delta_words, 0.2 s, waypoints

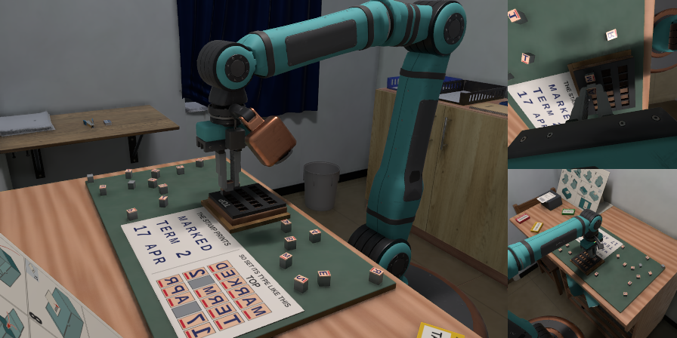R -51 330 794, 0 100 0, 88 0 47, 15. Camera 404, 0 36 93, 100 0 0

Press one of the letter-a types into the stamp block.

R down 12 close 15
